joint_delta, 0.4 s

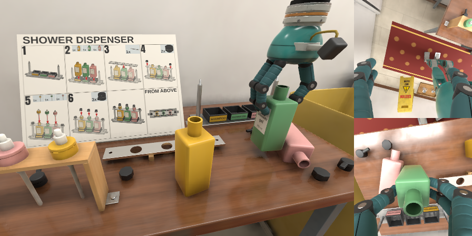R joints 73 95 -73 118 94 -74 -29, 376 -375 130, 1 0 -100, 34 94 0, 46, tips 0 -32 145, 12 32 146, -12 32 147. L joints 65 93 -21 111 -68 116 -47, 343 380 352, 0 0 -100, 0 -100 0, 126, tips 0 75 145, 12 -74 147, -12 -74 147. Torso joints 479. Base. Head -27 27. Camera 189 -42 263, 79 -40 -45, -45 -89 0

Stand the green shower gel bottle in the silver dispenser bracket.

R556409515348525419135485t500522493i500482496m500482496 L497497497499498499499500 T501
